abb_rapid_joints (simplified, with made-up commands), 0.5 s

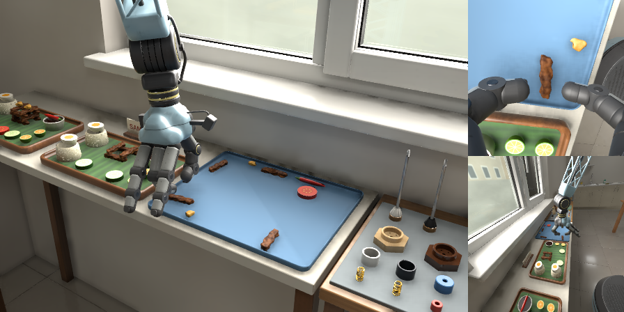R joints 30 49 17 111 -50 29 -155, 633 -221 841, -3 -16 -99, -100 -2 3, 34, tips 0 -30 158, 30 124 157, 0 28 160, -30 124 157. Torso joints 584. Camera -68 -688 1336, 80 39 -45, 45 -89 2
MoveAbsJ [30.2,49.3,16.7,110.8,-50.2,29.1,-154.9], v10, fine, tool0;
g_MoveTo 34.2;
Set_thumb [0.0,-30.0,158.2];
Set_index [30.3,124.4,157.4];
Set_middle [0.0,27.5,160.4];
Set_ring [-30.3,124.2,157.0];
Set_torso [584.5];

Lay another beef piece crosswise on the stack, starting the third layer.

MoveAbsJ [28.8,51.7,14.7,110.3,-51.5,27.0,-152.3], v60, fine, tool0;
g_MoveTo 20.4;
Set_thumb [0.0,-24.3,158.2];
Set_index [30.3,123.7,157.4];
Set_middle [0.0,19.2,160.3];
Set_ring [-30.3,124.0,157.4];
